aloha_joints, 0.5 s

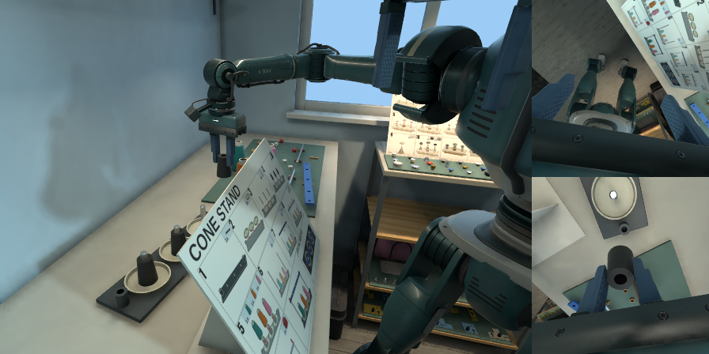R joints 78 86 -81 97 -92 88 -23, 388 -503 1004, -1 -2 -100, 56 -83 1, 31. L joints 127 14 -89 93 -53 97 -98, 352 -9 1257, 0 0 -100, 0 -100 0, 110. Torso joints 456. Base. Camera 635 187 1295, -43 -80 -42, -89 46 3
[2.217, 0.236, -1.554, 1.618, -0.932, 1.698, -1.712, 1.00, 1.363, 1.498, -1.408, 1.690, -1.605, 1.539, -0.403, 0.29, 0.456, 0.000, 0.000, 0.000]

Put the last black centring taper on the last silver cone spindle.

[2.213, 0.238, -1.556, 1.624, -0.934, 1.692, -1.711, 1.00, 1.369, 1.336, -1.454, 1.573, -1.633, 1.498, -0.357, 0.23, 0.458, 0.000, 0.000, 0.000]
